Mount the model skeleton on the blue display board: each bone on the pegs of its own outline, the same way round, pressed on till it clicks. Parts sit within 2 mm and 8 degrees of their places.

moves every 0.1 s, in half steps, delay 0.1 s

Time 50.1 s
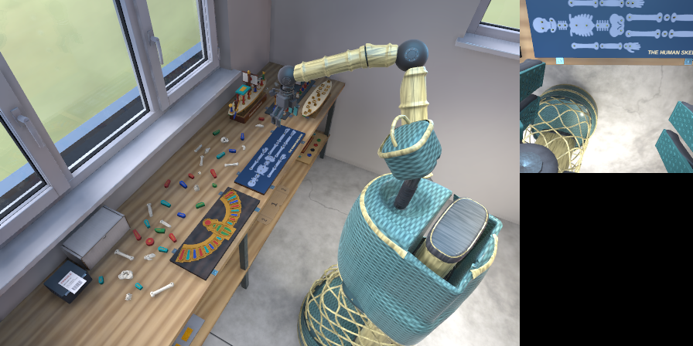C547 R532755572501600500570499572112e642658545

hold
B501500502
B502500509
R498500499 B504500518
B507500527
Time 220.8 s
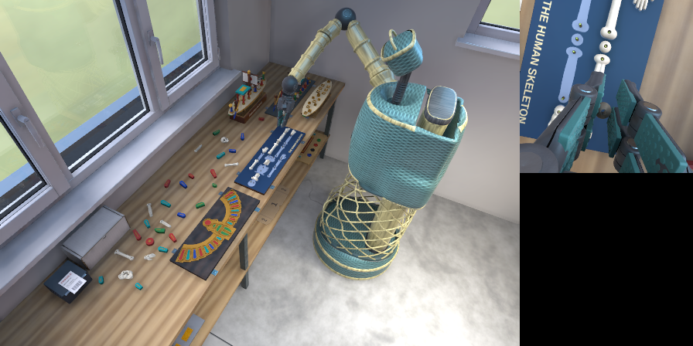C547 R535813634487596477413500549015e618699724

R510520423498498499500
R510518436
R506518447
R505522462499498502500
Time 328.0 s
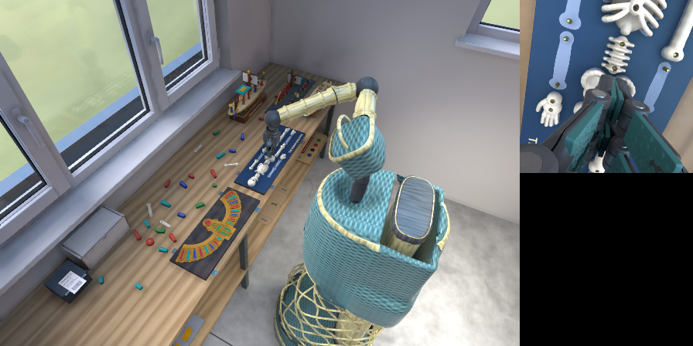C547 R518825588500600500412499547000e632735609

R501514498
R500528500e489506502
R498534499e490502503
R499532497e489502502
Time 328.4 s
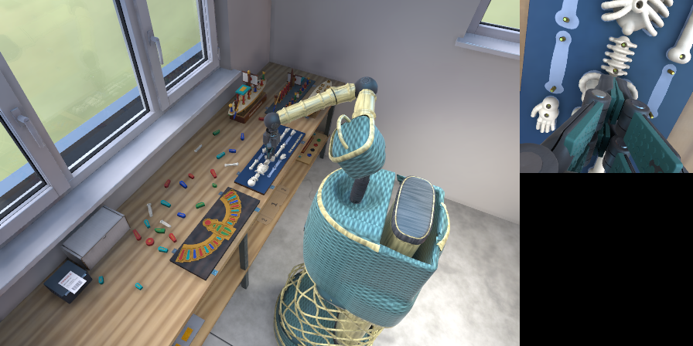C547 R518830588500600500412500547000e631736610

R501532498e489502502
R501540498e490504503
R501542498
hold
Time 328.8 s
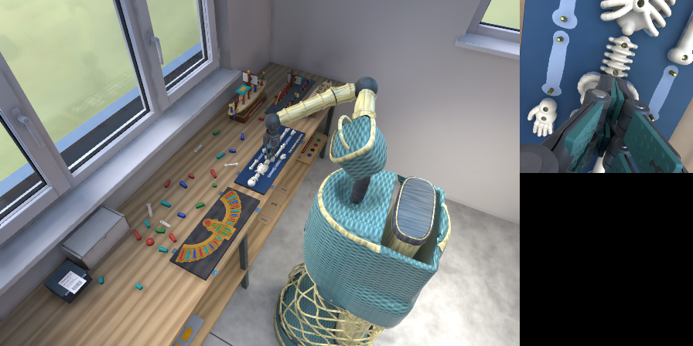C547 R518830588499600500412499547000e631736610

hold
R501512498503500503500
R498482499506500508500
R484456503507500511500e516508497
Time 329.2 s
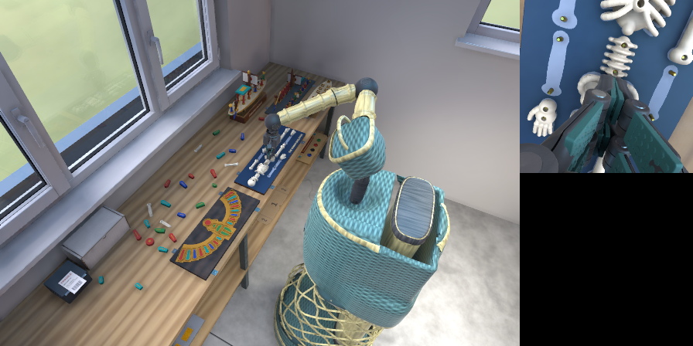C547 R518830588497600502411497546000e632737610

R464440504506500508540e490474499
R440452508502500505540
R417472513501500503540
R404486515500500500540
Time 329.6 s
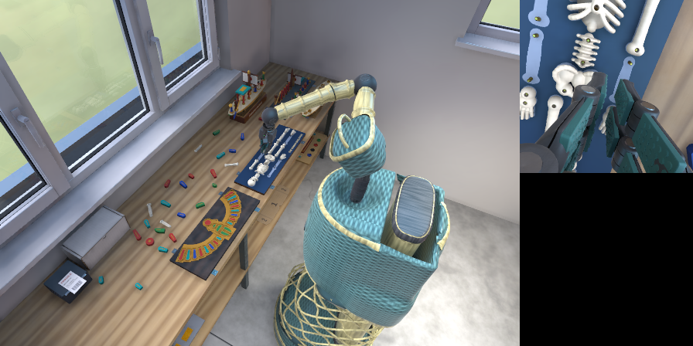C547 R508820590492600504412491546024e629731609

R397494516500500500523e384436491
R393498519e384458491
R393502521e390470488
R390498516499498502500e391476485
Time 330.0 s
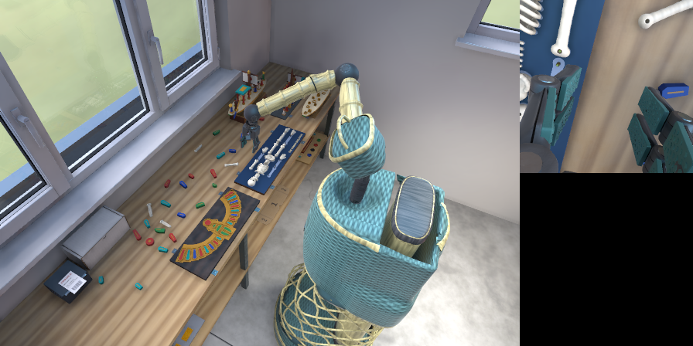C547 R486819594493600504412492546060e603716607

R393496515e396486482
R394496517e400494482
R395500522501500503500e403500480
R393500521e404506478
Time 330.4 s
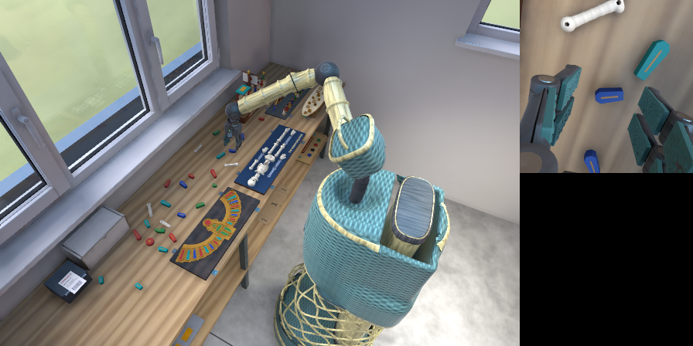C547 R462819598493600504411492545060e579713603

R393498519e405512475
R395496520e408518473
R397496521e408522472
R403502523e415526472
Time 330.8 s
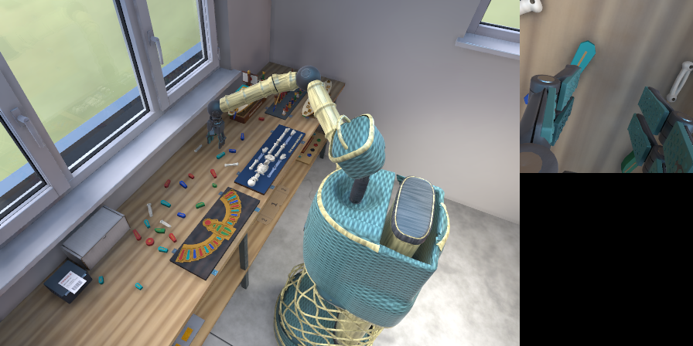C547 R439819602493600504411492545060e558715598

R410508521501498503500e421530472
R427510521e432532476
R441510522e446530479
R457504519e463522485
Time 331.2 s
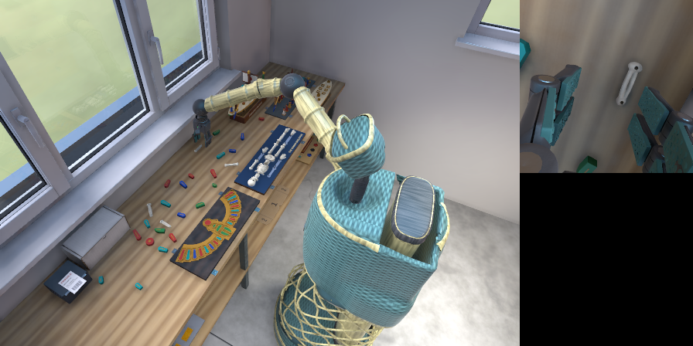C547 R421821606493600504411492544060e540722592

R472500513e476514489
R488498509
hold
hold
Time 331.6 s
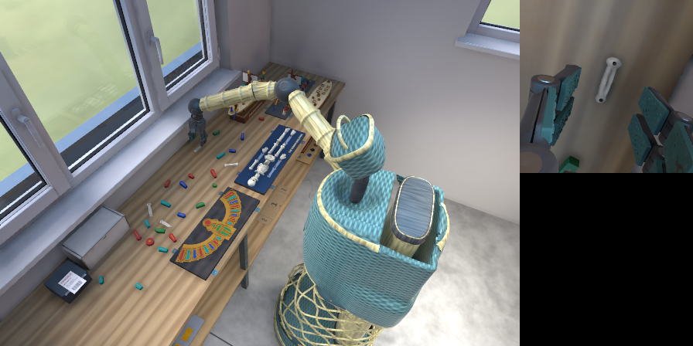C547 R416822609492600504411491544060e533726589

R500498500
hold
R501508503500502500500
R501522503500504500472
R499534504500506500500
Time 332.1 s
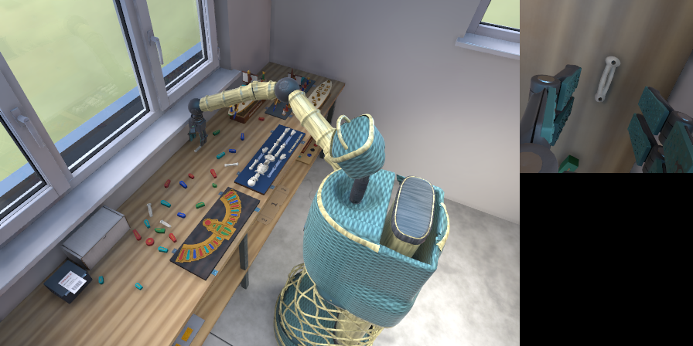C547 R416822609492600504411491545060e533726589

R497538503500506500468
R497538501
R498536499
R498530499
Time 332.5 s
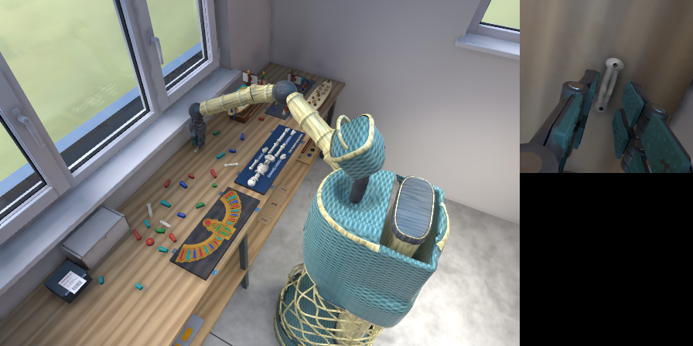C547 R416831610492600504413491548026e531730589

R498524499
R498516499e497514503
R498510499e499512504
hold
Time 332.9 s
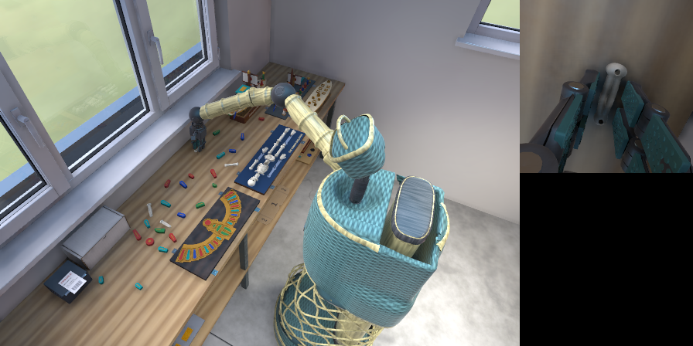C547 R415836610492600504413491548026e530733589

R501506498
R501506498500500500487
hold
hold
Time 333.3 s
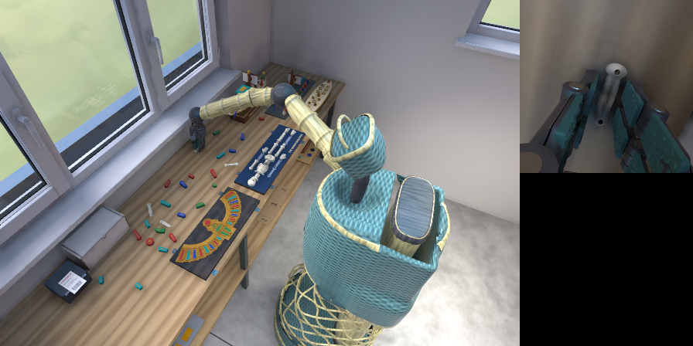C547 R415836610493600505413491548023e529733589

hold
hold
R500494500500500500496
R500480500
R503458499
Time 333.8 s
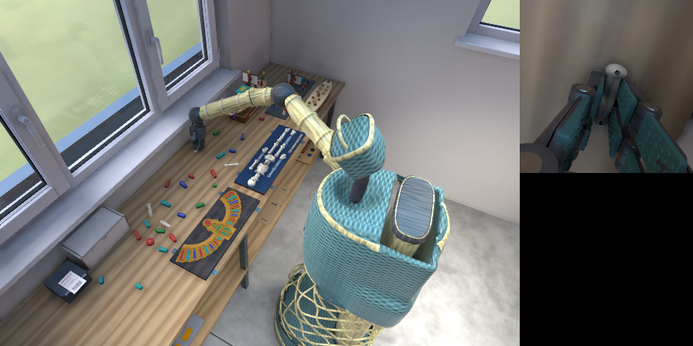C547 R415836610493600504413491548016e530733589

R507442498
R505456498
R503482499
hold
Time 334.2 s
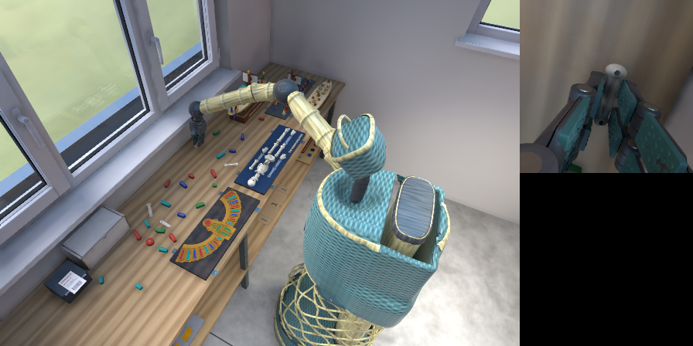C547 R416826610492600505413491548016e532727589

hold
R512496491499506502500
R524492487499514502500
R530486487500524500500e527476508
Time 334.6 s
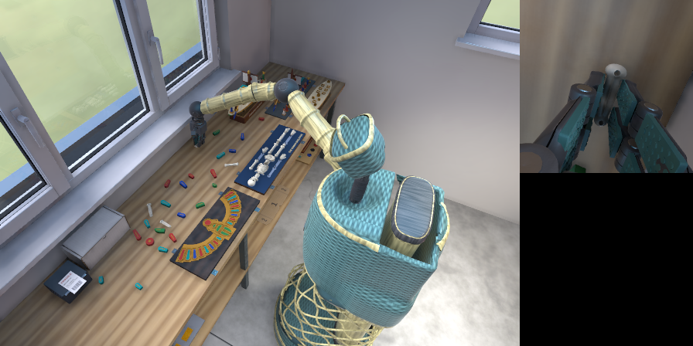C547 R418827609492600505414491551016e533727589

R528482487500532500500e521476505
R527480489501536498500
R528476493499538497500
R530478494498538499500
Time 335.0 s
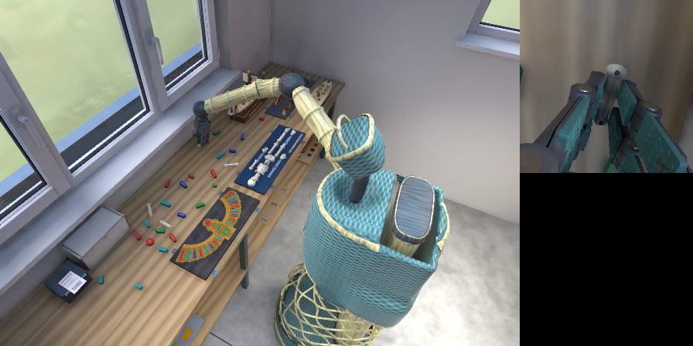C547 R424823607493600507429491570016e538720590

R534482495500538500500
R536486494500538500500
R533490491501536498500
R534496489499536497500e519480500
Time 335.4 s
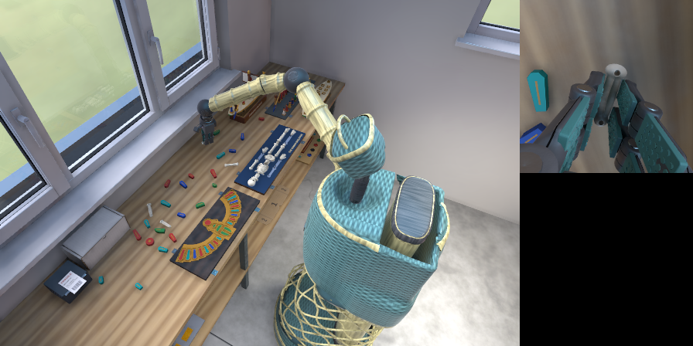C547 R431819606495600508452491587016e543713590

R536498489498536499500e520482503
R539500493500536500500e521478501
R539498493500538500500e518476498
R538498490500538500500e518478498
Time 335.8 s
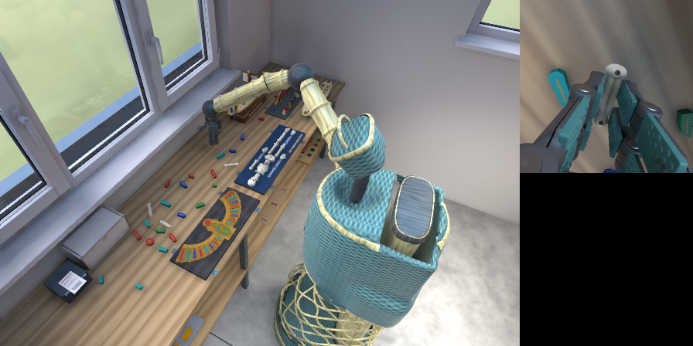C547 R439819604498600509478491597016e547708590

R537498492499536497500
R537498492499536497500
R537498492500538500500
R539498493500538500500
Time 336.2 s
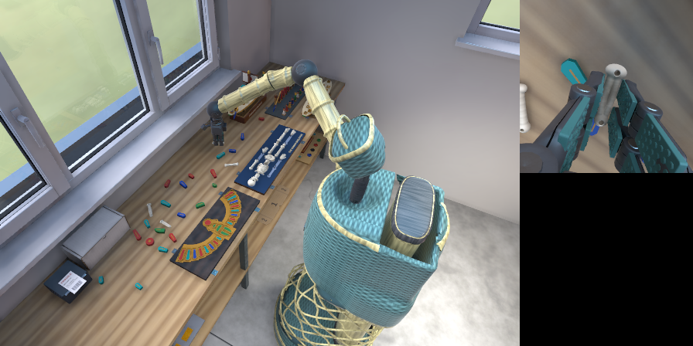C547 R447819602500600509506491599016e551703589

R537498492500536500500
R538500490499536497500e517482495
R537498492499536497500e518484498
R537498492500536500500e517480495
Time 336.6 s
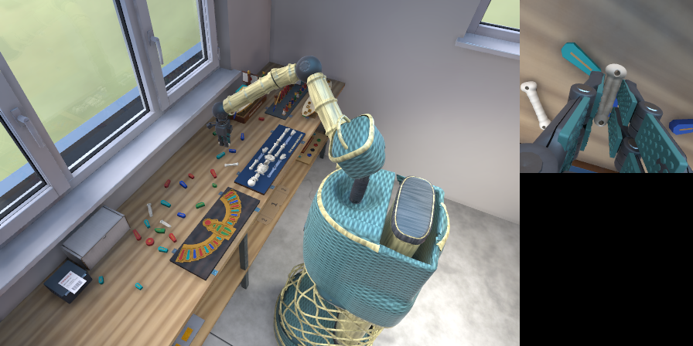C547 R456819600503600508533491594016e555698588

R537498492500538500500e515476493
R538498490500538500500e515478493
R538498490500536500500e515480493
R537498492499536497500e516480491
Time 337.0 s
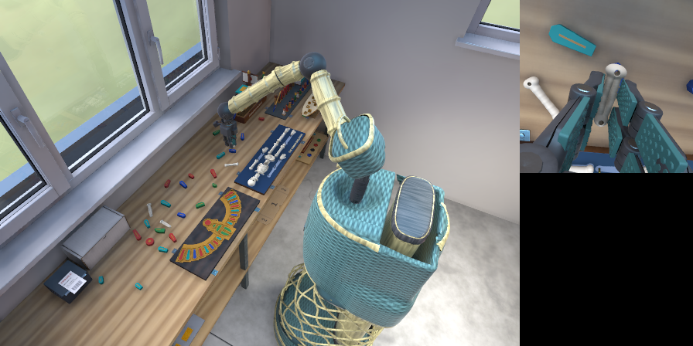C547 R464819599505600508558491581016e559693586

R537498492498536499500e514480490
R537500492500538500500e514478490
R538498490500538500500e514478490
R538498490501536498500e514480490
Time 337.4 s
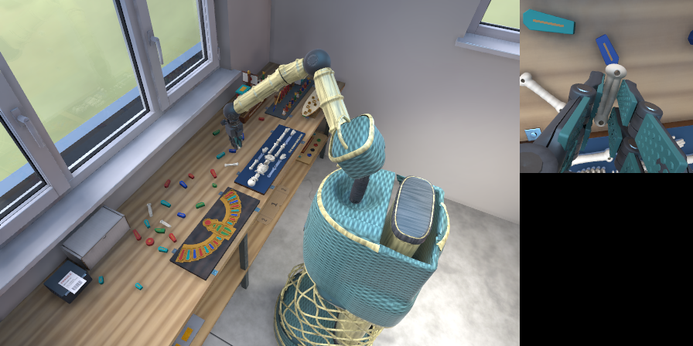C547 R472819597507600506579491561016e563688584

R537498492501536498500
R537498492498536499500
R537498492498536499500
R538500490500538500500
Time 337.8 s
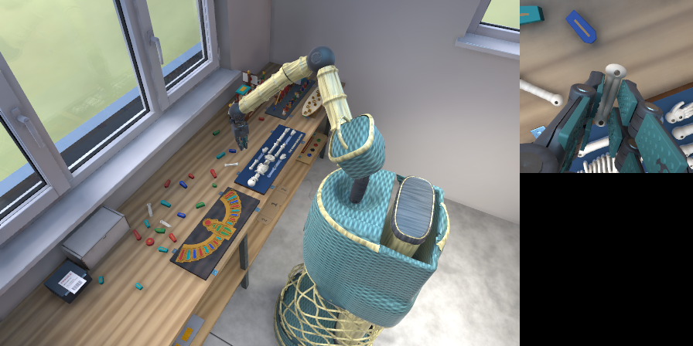C547 R480818595508600503592491538016e566683582

R536500489500538500500e515480488
R537498492501536498500e516482491
R539498493501536498500
R537498492500538500500
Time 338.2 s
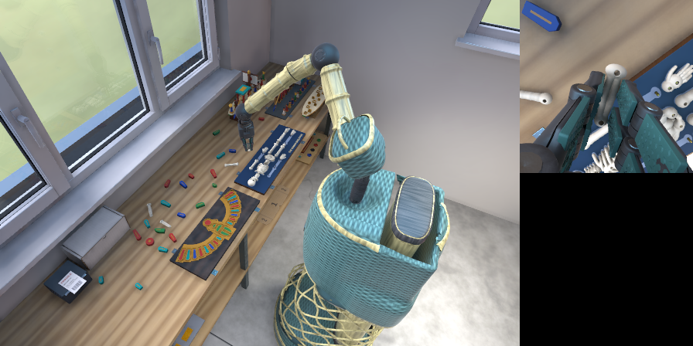C547 R488818594509600501599491510016e569679579

R536498489498538499500
R537498492498536499500
R537500492500536500500e513482488
R532502492500536500500e511484487
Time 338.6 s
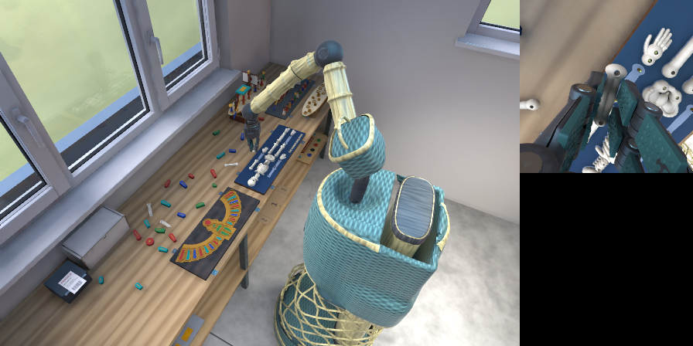C547 R496818592509600498598491482016e572674576

R530506494501536498500e503486486
R523512495501536498500
R514518496500532500500
R508518496500518500500
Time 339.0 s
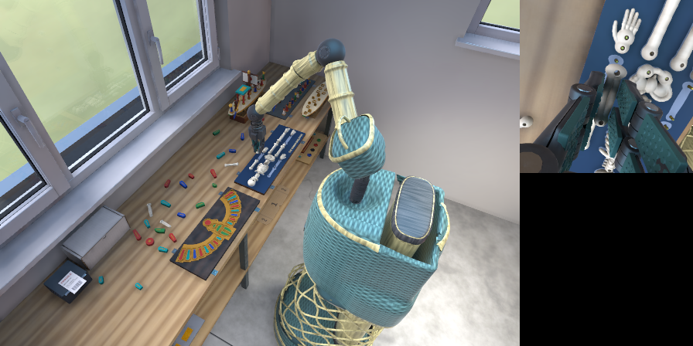C547 R502820590508600496590491456016e573671573

R504516499500506500500
R503508499
hold
hold
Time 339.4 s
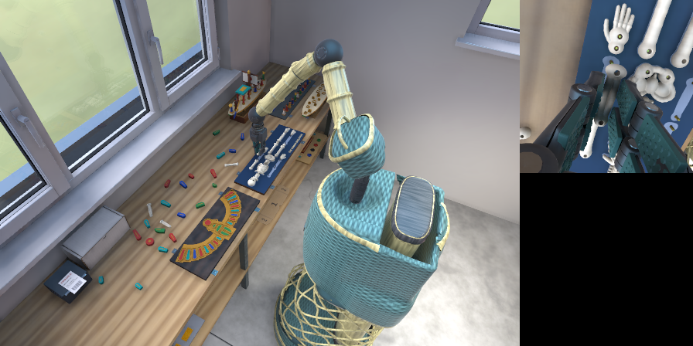C547 R503823590508600496587491451016e571671573

R499514497
R499530497500498500500
R498530499e485518512
R500520500
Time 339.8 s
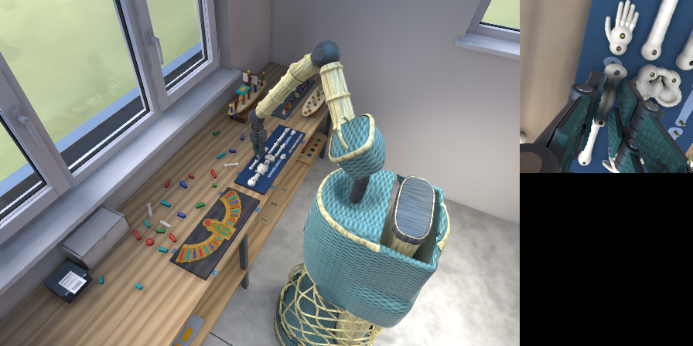C547 R503827590508600496587491452016e568673573

R501514498
R501510498
R498508499
R500506500
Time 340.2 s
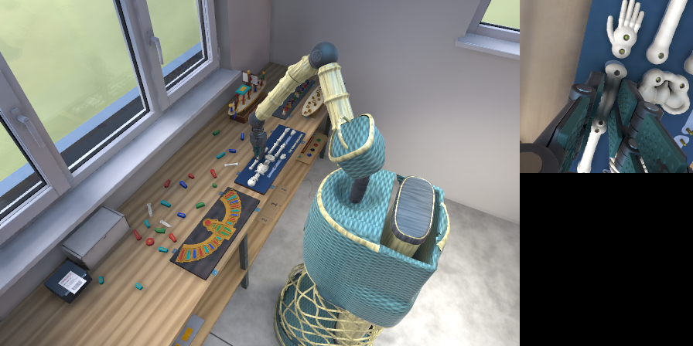C547 R503830590508600496587491452016e567675575

R501508498
R501506498
hold
R498500499
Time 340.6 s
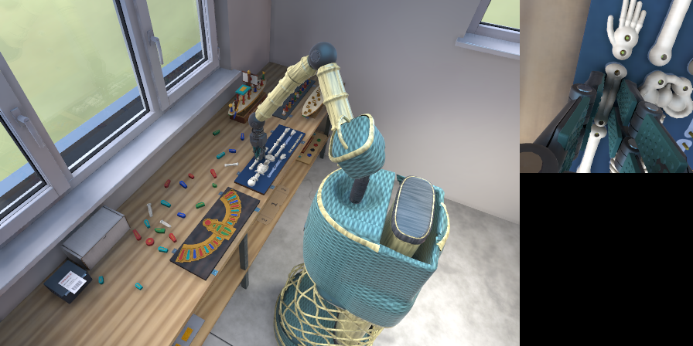C547 R503832590508600496587491452016e566676575

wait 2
R499498497500500500510
R501498498500500500505
R500500500
R500500500
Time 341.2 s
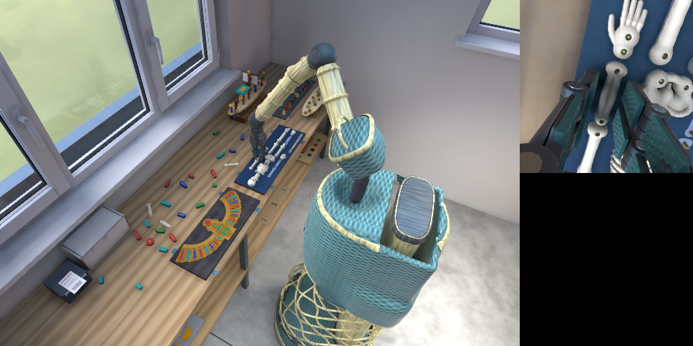C547 R503832590508600496587491452025e565676575

R500496500
R502480501
R503466499501500503500
R504472499505500510500e529478489
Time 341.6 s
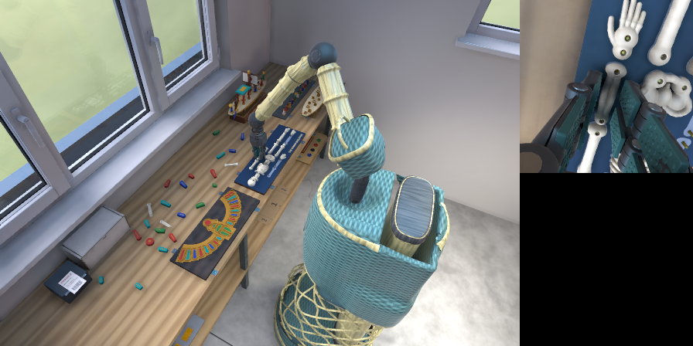C547 R503830590508600495587491452021e567675574

R504486499507500515500e525480490
R502496501505500510500e513488492
R500498500503500503500
hold
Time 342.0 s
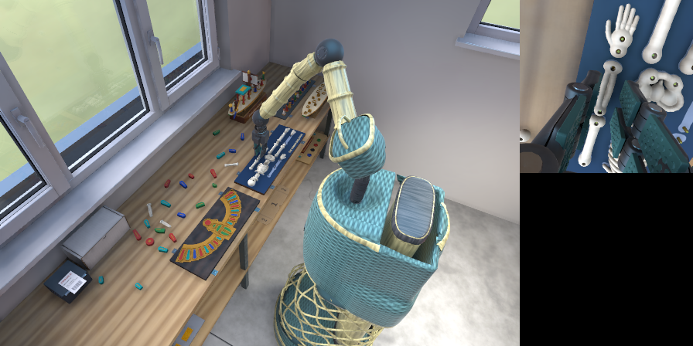C547 R504826590500600499588499452021e571671572

R501500498500500500478
R502500501
hold
hold
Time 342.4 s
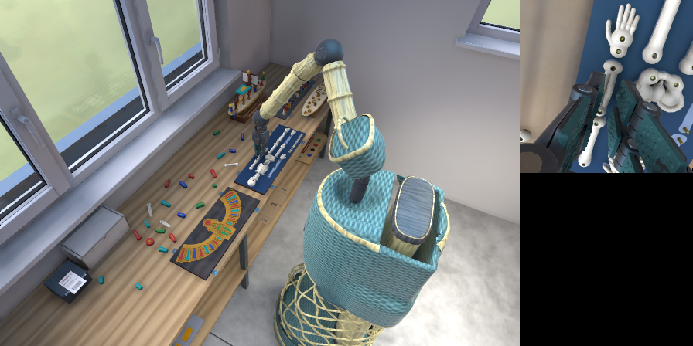C547 R504826590500600500588500452005e571671572

R497500497
R499512497
R500524500
R500532500
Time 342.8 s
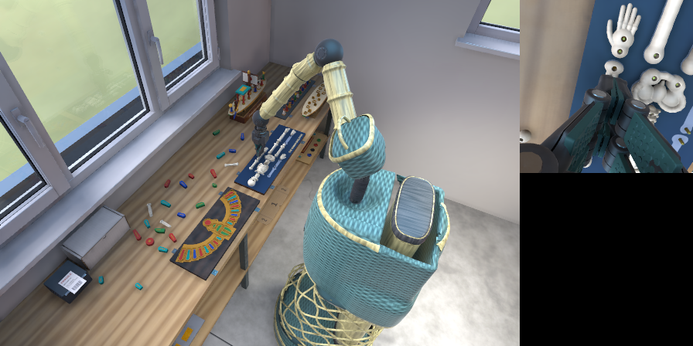C547 R504827590500600500588500452000e570671572

R498532499e480518510
R499534497e479520512
R501542498e473520510
R501544498e472520507
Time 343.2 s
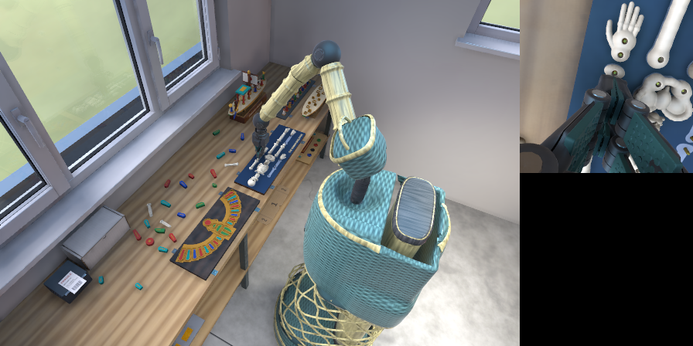C547 R504830591500600500588500452000e568673573

Re473520505
hold
hold
R501512498
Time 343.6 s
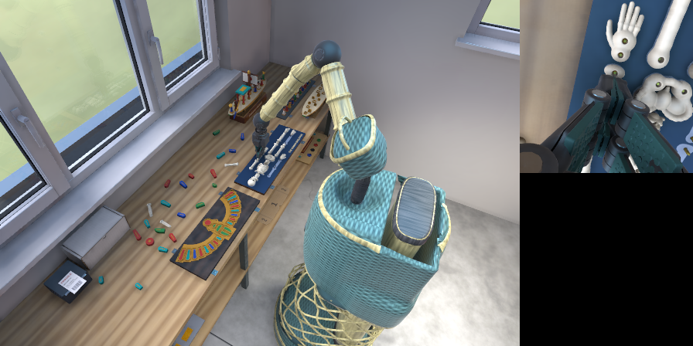C547 R504830591499600500588500452000e568673574

R497482497e510486489
R485454488501496498500e520478486
R471436475502490501540
R449452458500488500540
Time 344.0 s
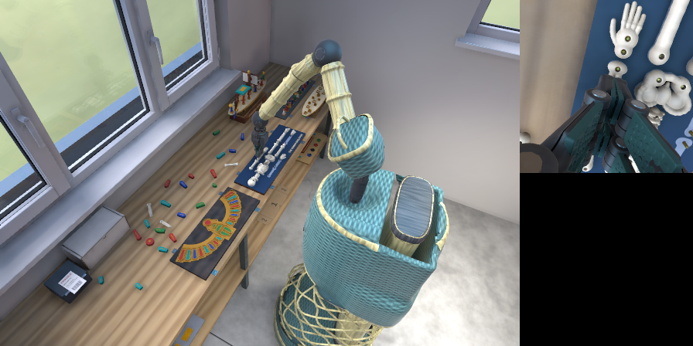C547 R502826590500600500588500453000e571671572

R428474447500486500540
R415490440500484500540e443504480
R413494435500484500525e440512483
R413498435500484500500e435514481
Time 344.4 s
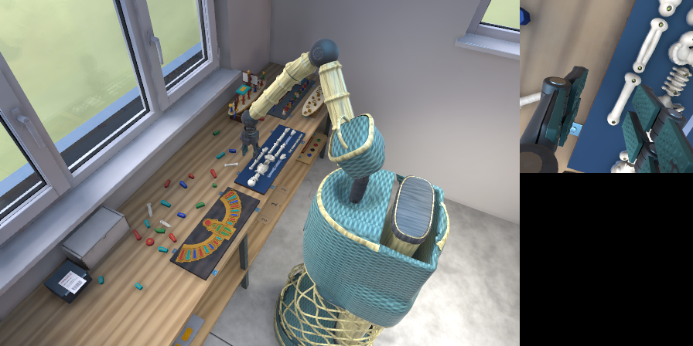C547 R488819579500600500593500463050e564668566

R413500435500484500500
R411500434499484502500
R412500432499482502500e437520480
R413500433497482501500
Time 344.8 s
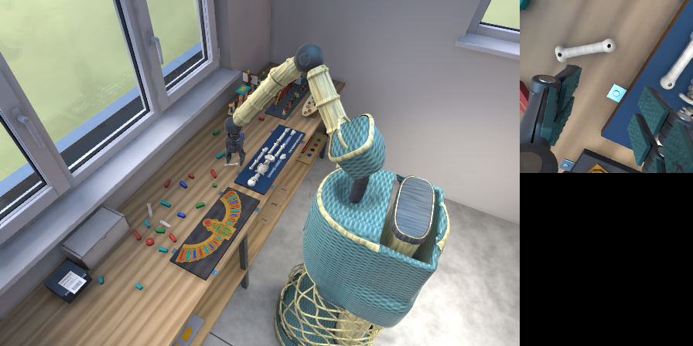C547 R469819565501600501597499474060e549671560

R412500437497484501500
R412500437499484502500e438524472
R413500435501484503500e440526470
R415500436499484502500e440528470
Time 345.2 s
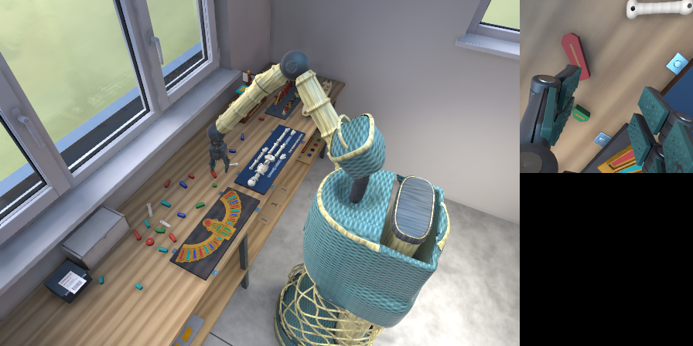C547 R450819551501600500599499487060e535676555

R414500438500484500500e439530470
R412500437499484502500e439532468
R413500435499484502500e442534467
R415498436499484502500e443538465
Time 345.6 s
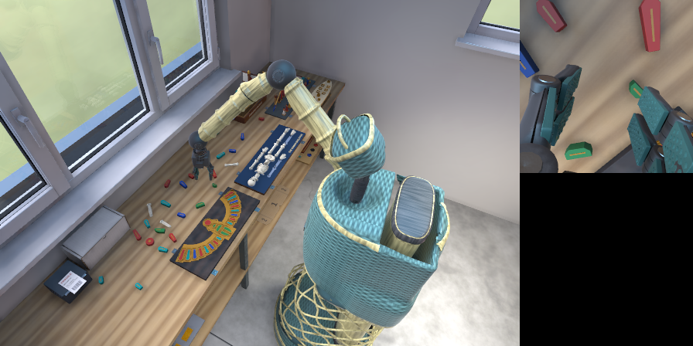C547 R430819538501600500600499499060e521683548

R414500438499484502500e443540463
R412500437499484502500e442542460
R413500435500484500500e443544458
R415500436500484500500e443548456
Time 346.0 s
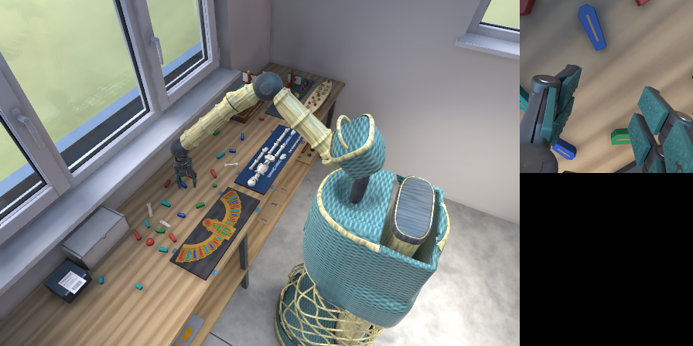C547 R411819524501600500599499512060e508692540

R415500436501484503500e446552455
R414500438501484503500
R414500438499484502500
R418500439499486502500
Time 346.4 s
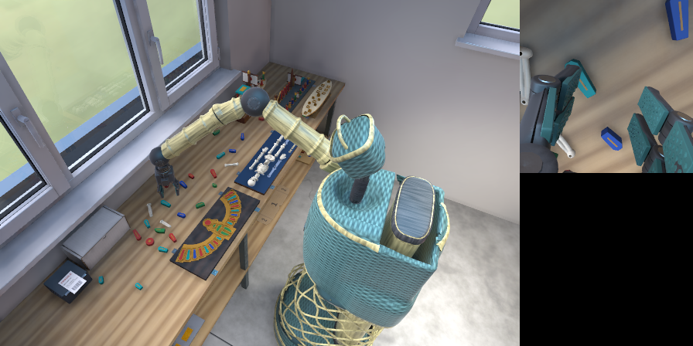C547 R392819510501600500597499524060e496703530

R426504446499486502500
R440508455501488503500
R453514466501490503500
R468516478e481540481
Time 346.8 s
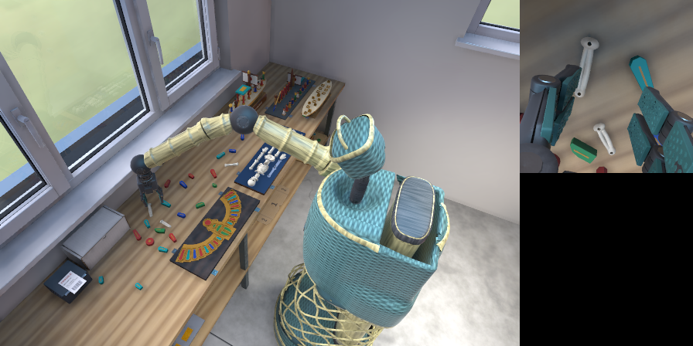C547 R376820498501600500594499533060e485716518

R481514487499498502500
R493508495
R499502497
hold
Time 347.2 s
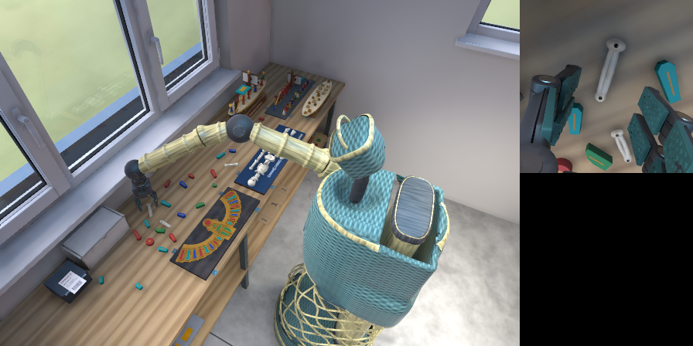C547 R371823495500600500593500536060e482723515

hold
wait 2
R501500503
R501500504
hold
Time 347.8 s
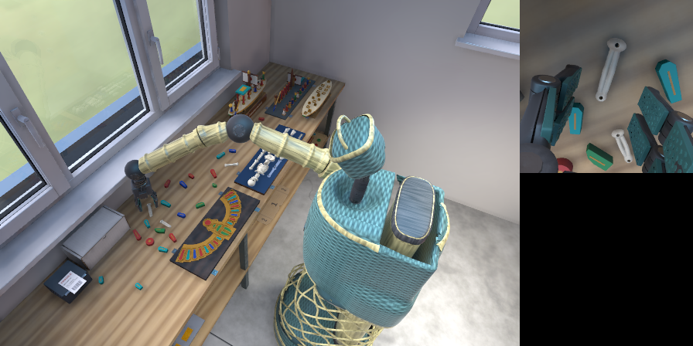C547 R371823495500600500593500536060e482723515

hold
hold
R496512505
R492524512500498500474
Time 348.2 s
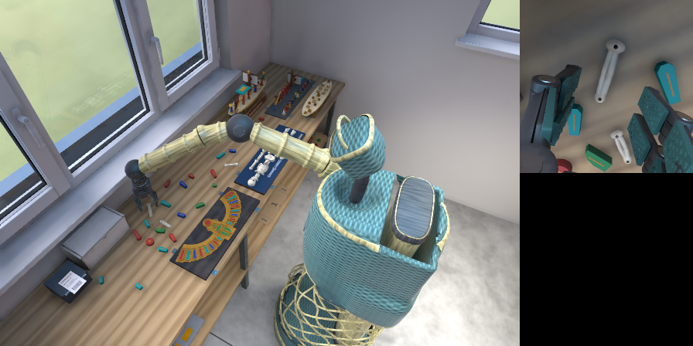C547 R371823495500600500593500536060e482723515

R491534514
R494538511500500500470
R497538503
R498536499
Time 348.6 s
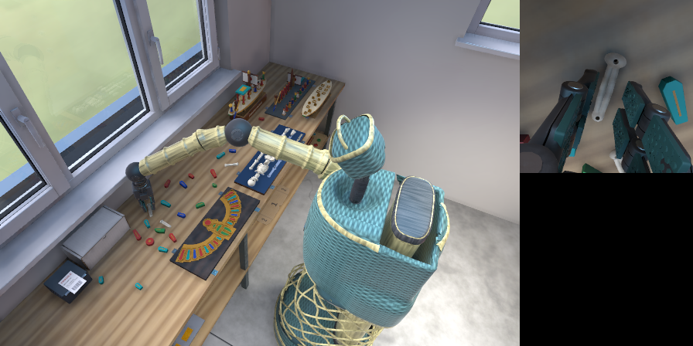C547 R370830498500600500593500537028e481728515

R500532500
R500524500
R500514500
R500508500
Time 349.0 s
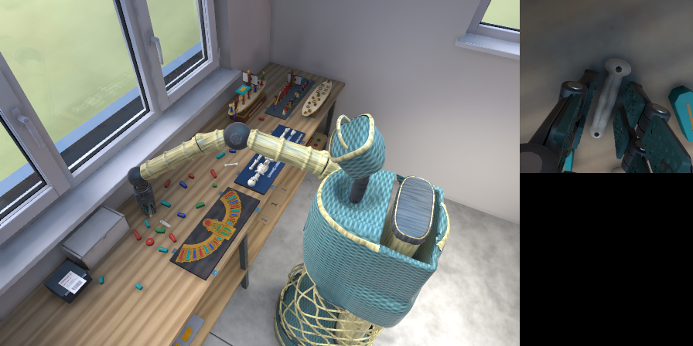C547 R369836498500600500593500537028e479732515

R500508500
hold
R502508501500500500487
hold
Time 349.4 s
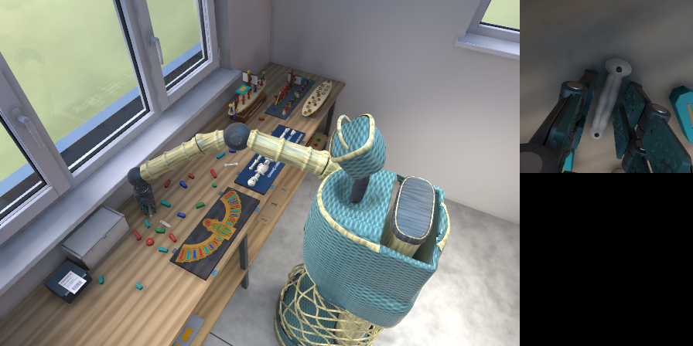C547 R369836498500600500593500537028e479733514

R500508500
hold
R498504499
R500494500498498499494
R500476500
